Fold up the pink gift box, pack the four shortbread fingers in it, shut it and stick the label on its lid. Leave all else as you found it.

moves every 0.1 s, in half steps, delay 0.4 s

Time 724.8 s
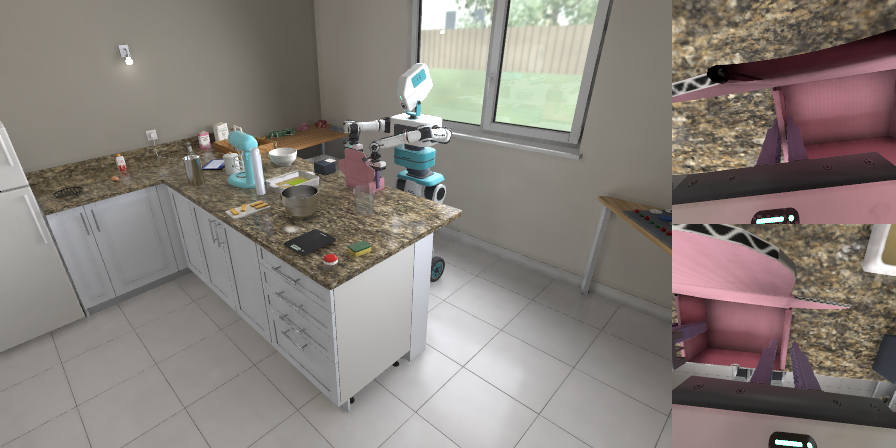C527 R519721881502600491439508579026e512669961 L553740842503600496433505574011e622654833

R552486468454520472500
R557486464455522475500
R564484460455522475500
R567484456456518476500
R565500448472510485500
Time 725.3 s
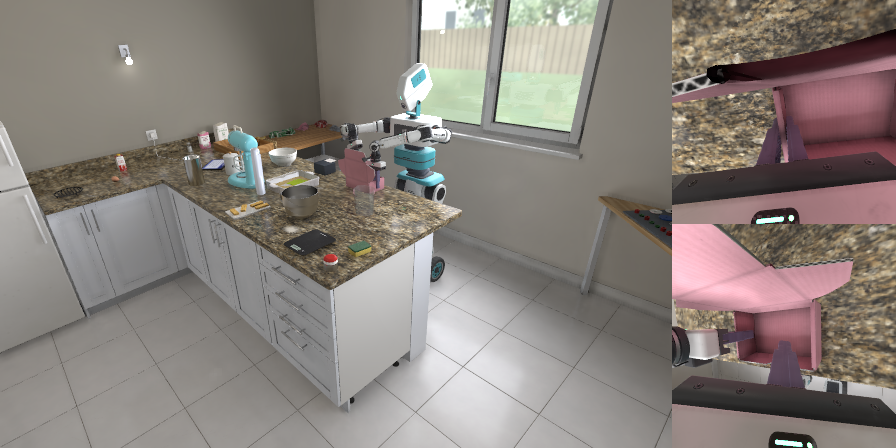C527 R532718873520581444465559573000e509681981 L552740843503600496433505574011e622654833

R562516437e503518441
R561524431
R557526434
R548528445
R538528457
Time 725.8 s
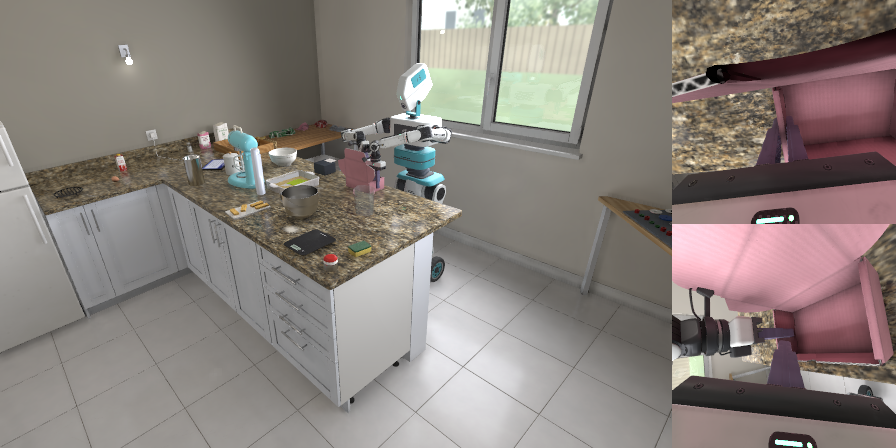C527 R548717861522561424482579559000e510691982 L552740843503600496433505574011e622654833

R521526478 L503506499
R506526494 L503510499
R497528501 L502518501
R497532501 L502524501
R498538499 L502530501
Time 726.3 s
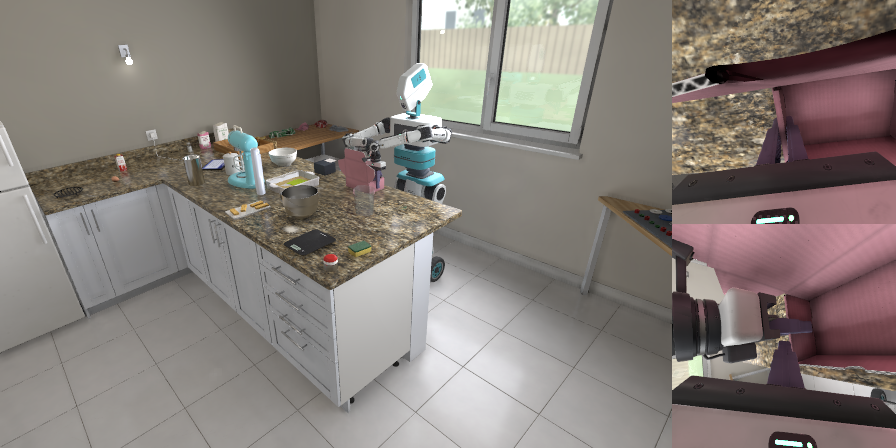C527 R560724848522561424482579559000e514696966 L553740843503600496433505574011e622654833

R498544499 L502532501
R498546499 L500530500
R498542499 L500524500
R498524499 L500508500496502495506
R498506499 L501494498496500495505e491486511
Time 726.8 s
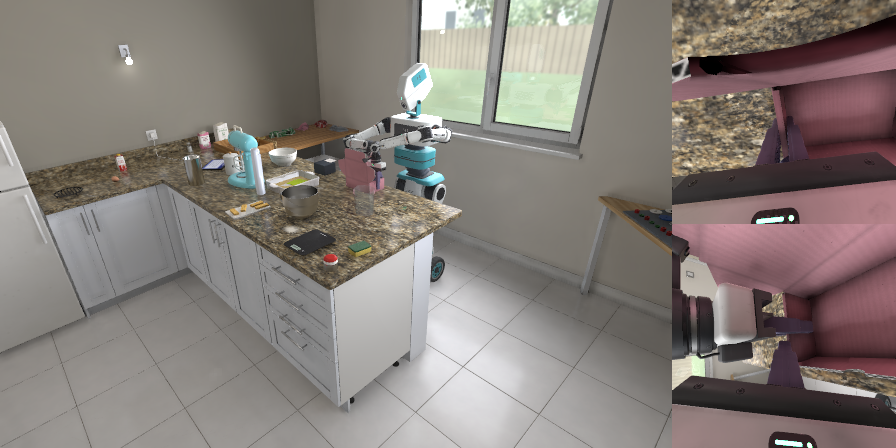C527 R560726848522558422482581555000e514698968 L553742843502600496433505574012e622656832

R498502499 L501492498
hold
hold
hold
R500508500 L500496500
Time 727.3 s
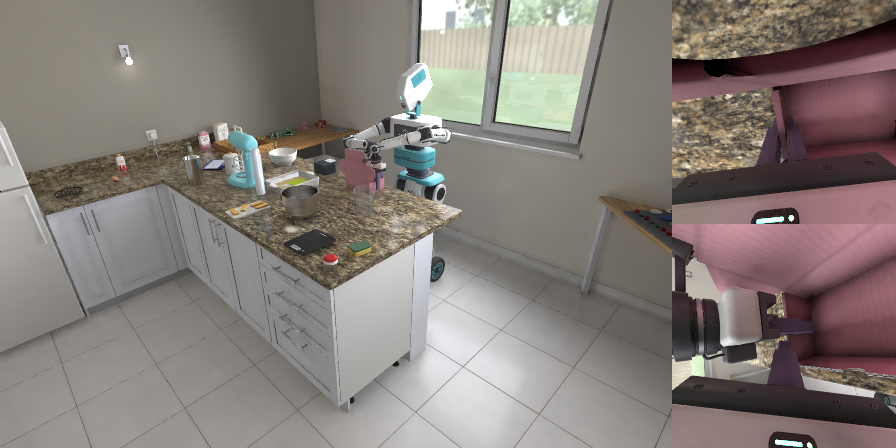C527 R560726848522560423482580558000e514697967 L553742842503600496433505574011e622655833

hold
R500508500503500499500
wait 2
R486492519502500501530
R468476541
R451464557
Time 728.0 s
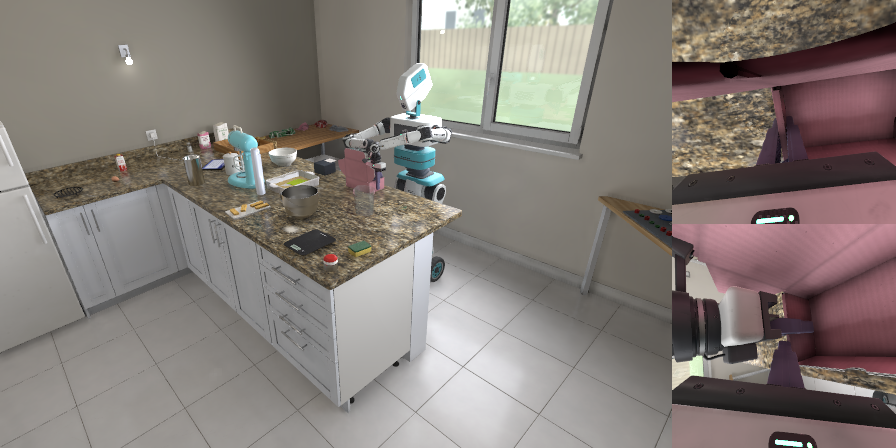C527 R559725848522561424482579558000e514696967 L553742842503600496433505574010e622655833

R445464563
R442468565
R438468570502500501500
R426460579508500514500
R415452589513498529500 L503494499
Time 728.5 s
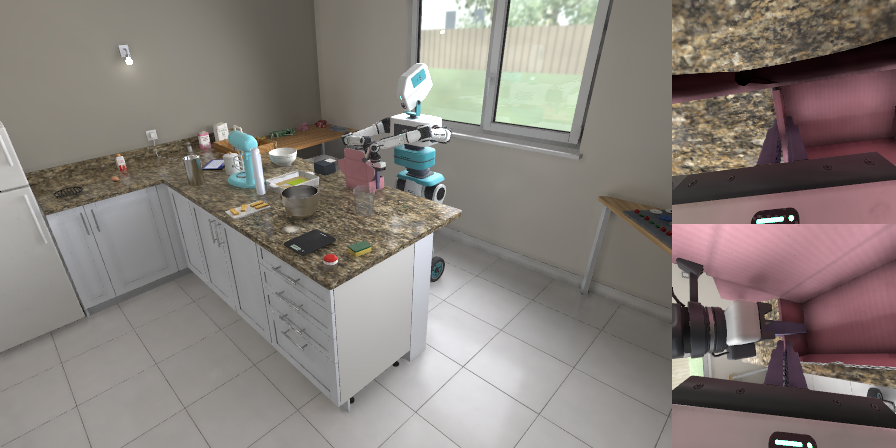C527 R552720857522561424482579559025e511692979 L553741843503600496433506574010e622654833

R412446594518496536500e504440566 L505448503
R410442593519496538500 L509396505500500500500
R407432579521496543500 L513370506
R404422561523496551500 L526370500e537442504
R404408526527496559500 L544380489502500501500e552442499
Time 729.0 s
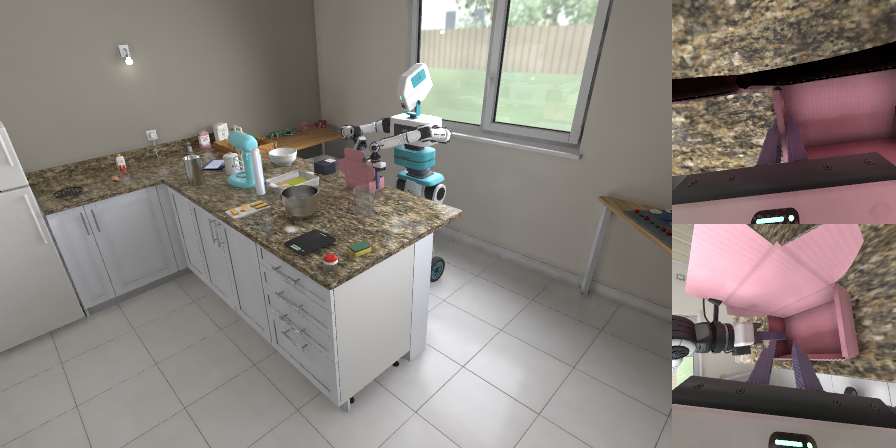C527 R532708879513568428471572563030e511681999 L553740842504600495433506574010e622652833

R407394495532496566500 L562388479e566450491
R412386475533496569500 L573396472e573458488
R420390470530498565500 L579400471e573464491
R448428482519500542500 L579398473e571468494
R481472493 L573406477e561474500
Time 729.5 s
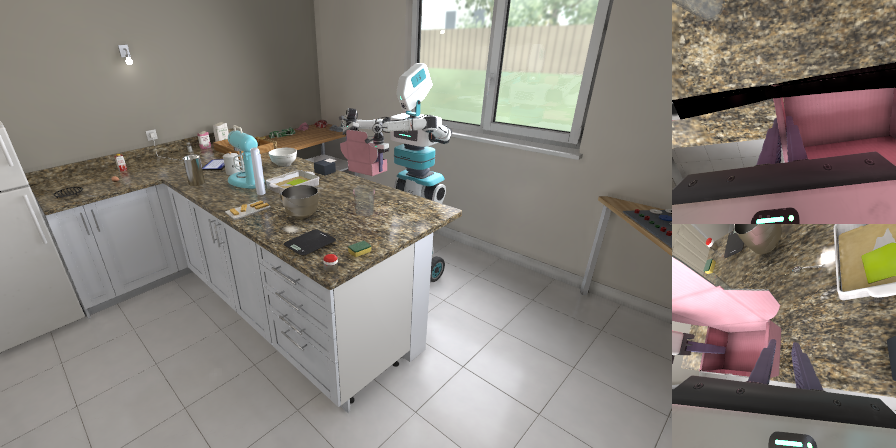C527 R507687894481581444442537573030e510665995 L561706842503600495433505574010e635637833

L544442485
hold
R498500499499500502500 L499500497
hold
R500500500
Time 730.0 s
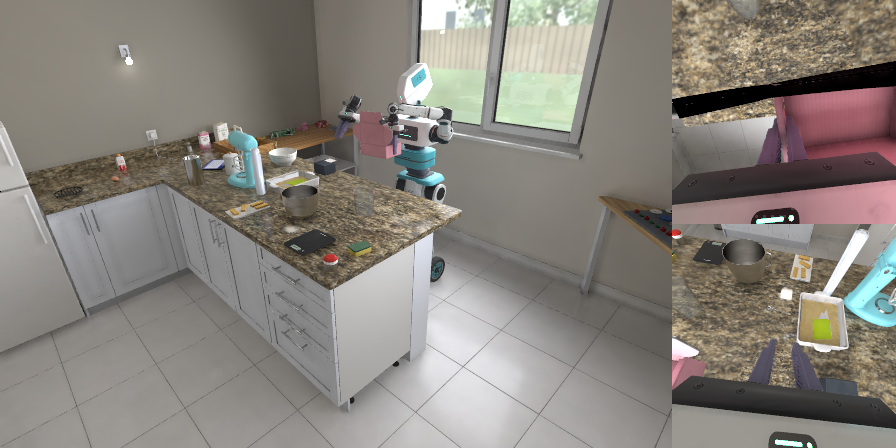C527 R493669890453577457433500575030e511654982 L581680835502600496433505574010e653629832

hold
hold
hold
R499502497
hold
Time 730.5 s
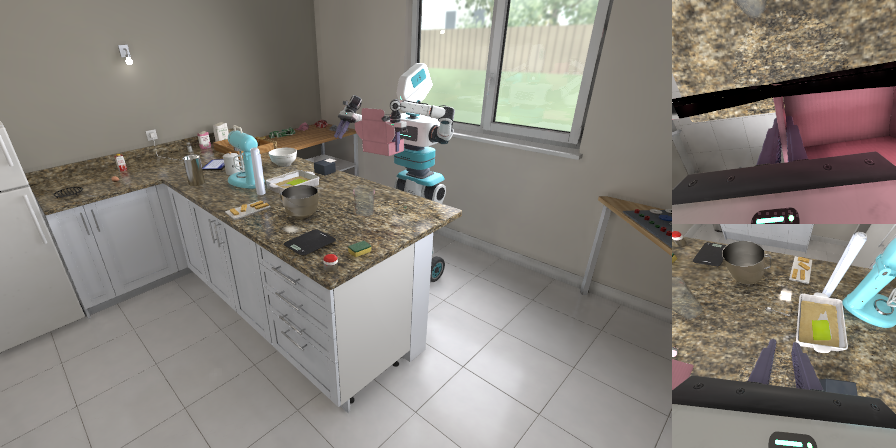C527 R493669889452576457433500575030e511654982 L581679835503600496433505574010e652629832

hold
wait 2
B498500505
B494500514
B491500524
L504498500 B487500533
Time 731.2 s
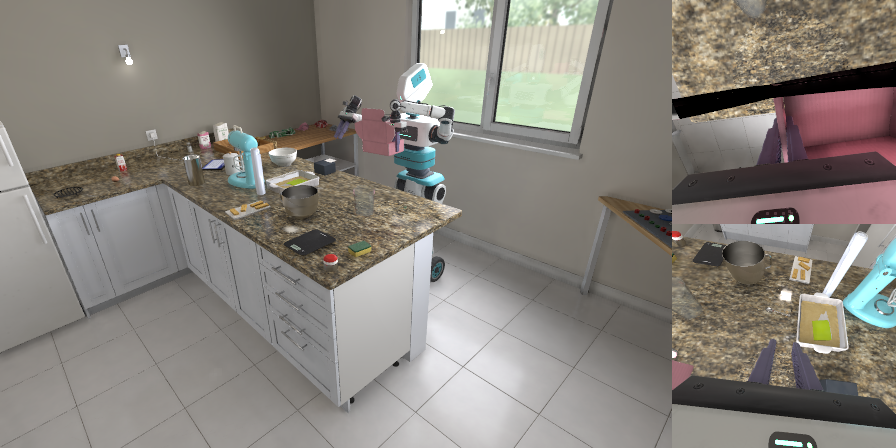C527 R493669889452576457434500575030e511654982 L581679835503600496433505574010e652629832

R503500499 B484499542
R503500499 B481499551
B479499558
R501498498 L502500501 B476499564
B474498570
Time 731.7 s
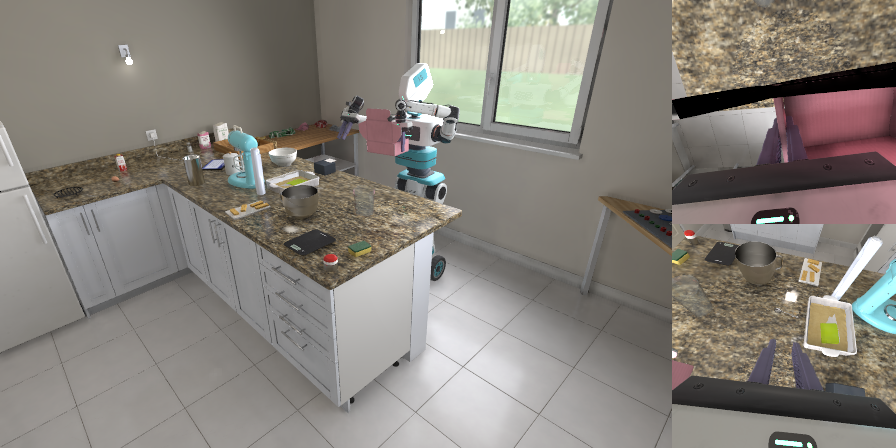C527 R501669880456577453428500569030e512654973 L594679834504600496427505568010e668629838

B472498574
L502498501 B471498577
R502500501 B470498579
B470497581
B471497580
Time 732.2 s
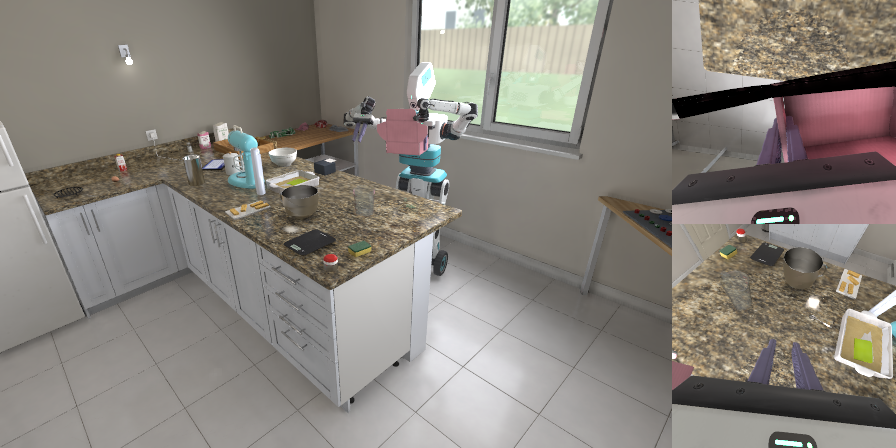C527 R530669860468577444413500550030e519654951 L631679837504600497413505549010e703629859

B471498578
B472499575
B474498571
B476498566
B478499560
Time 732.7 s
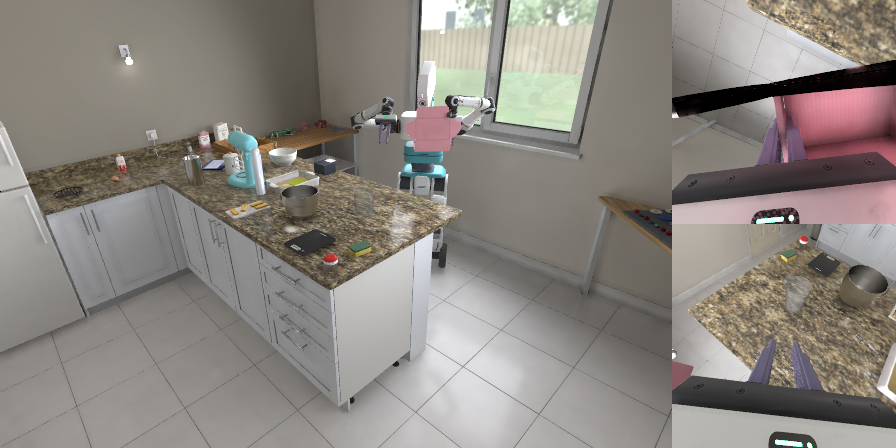C527 R571669845486577437402500522030e533654928 L675679853505600498402505521010e737629896

B480499552
R498500499 L498500499 B483499544
B487500536
B490500527
R498502499 B494500517
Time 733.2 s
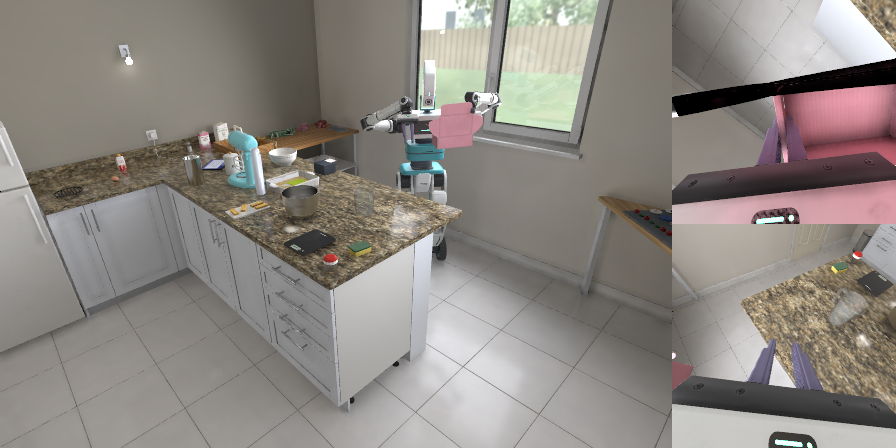C527 R610669842503577436400500495030e549654914 L708679878505600499400505494010e754629931

R497500501 L498500499
B503500503
B510500505
B517500511
B525500516
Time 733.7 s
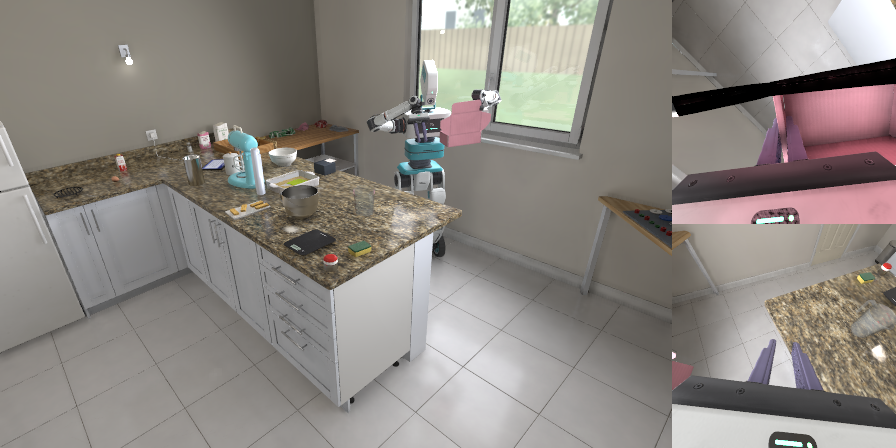C527 R623669844509576436401500486030e555654910 L717679888505600500401505485010e758629945

R501502498 B532501520
R501502498 B539501524
B545501528
B551501531
B555502534
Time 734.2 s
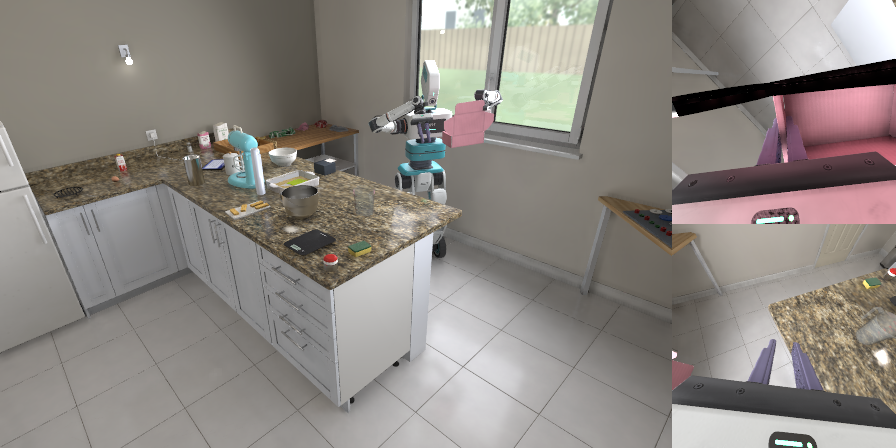C527 R629669834512576436402500482030e561654895 L722679882506600500402505481010e762629939

B560502537
R503500499 B564502540
L503500499 B567503541
B569503542
L502500501 B570503544
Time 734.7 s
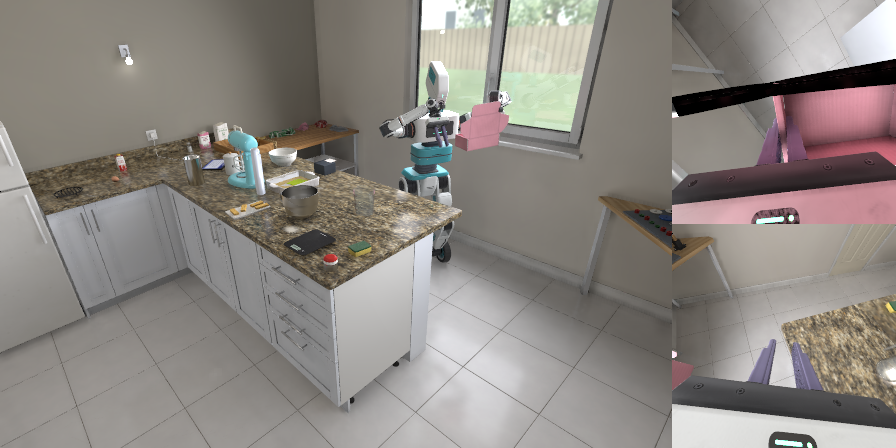C527 R654669806519576438404500471030e579654856 L740679864505600501405505470010e774629925

B571503545
B571503544
B570503543
B568503542
B565502540
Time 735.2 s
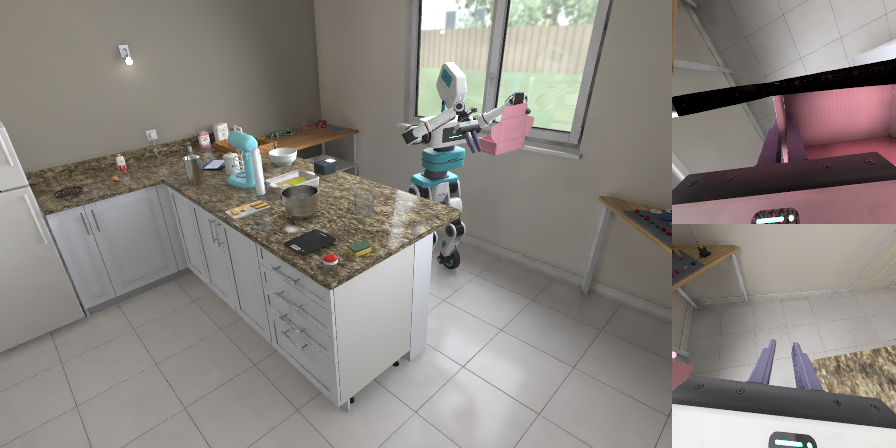C527 R693669772529577442410500456030e612654809 L768679843505600502411505455010e792629909

B562502538
B558502536
B553502533
B548501530
B542501526
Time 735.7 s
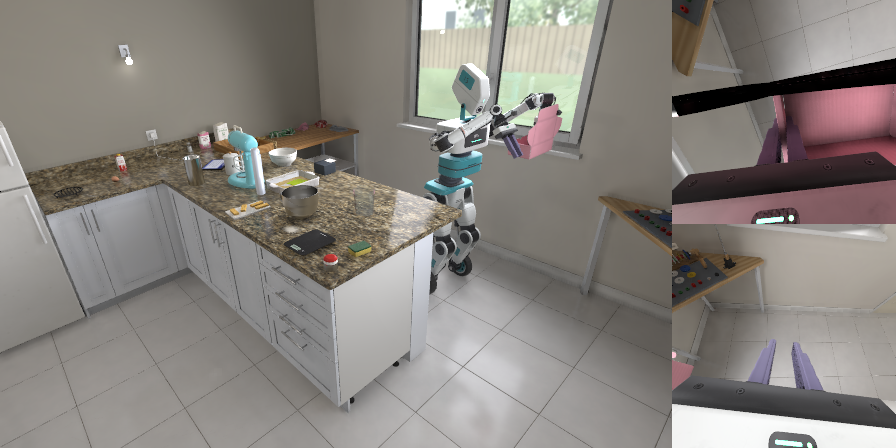C527 R736669745537577448419500442030e650654769 L800679827505600503419505442010e812629896

B535501522
B529501518
R496498502 L497498501 B522500514
B514500509
B506500504
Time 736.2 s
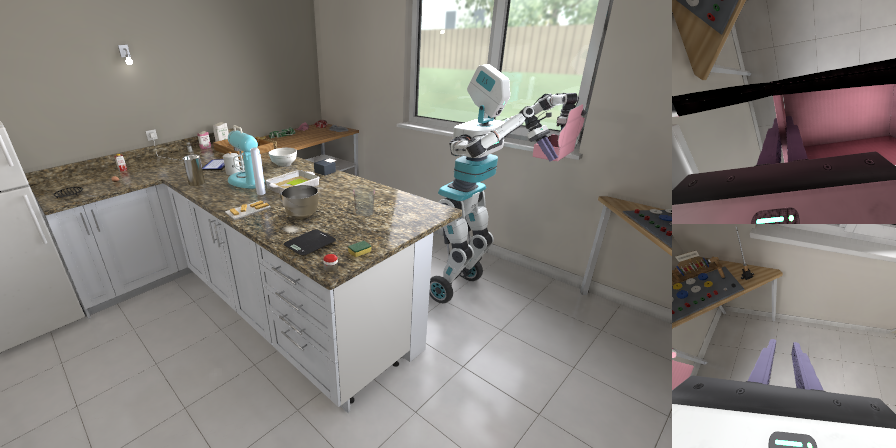C527 R770669729543577452426500433030e679654746 L823679818504600503426505433010e827629889

B503500500
B505500496
B509500492
B514500488
B520499485
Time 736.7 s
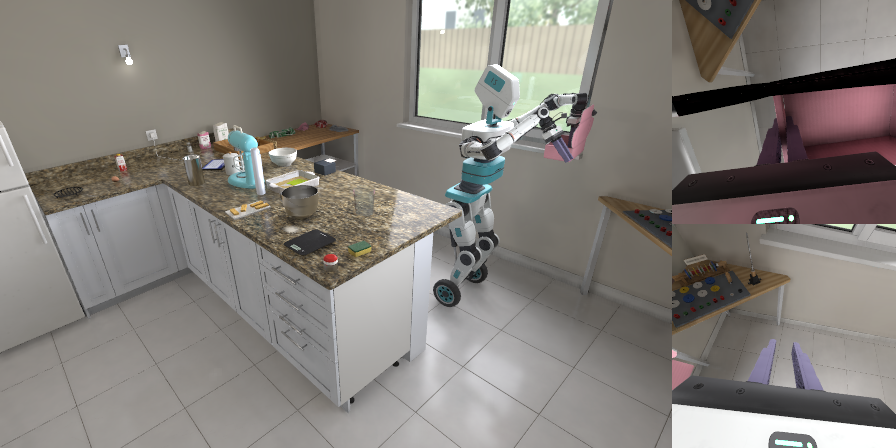C527 R781669726545577454428500430030e687654740 L831679816504600503429505430010e831629887

B524499481
B528499478
R499500497 L499500497 B532500474
B536499471
B540499468
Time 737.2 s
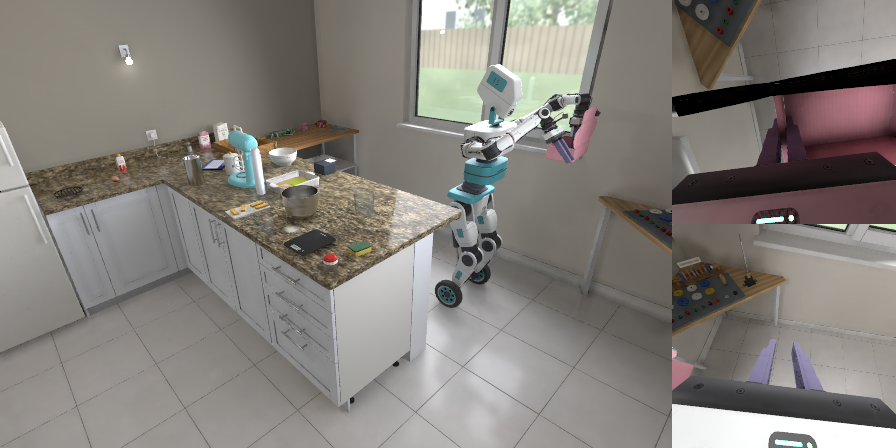C527 R780669718543576452426500433030e687654735 L834679807505600503426505433010e838629875

B544499465
R498502499 B547498462
B550498459
B554498456
B557498453
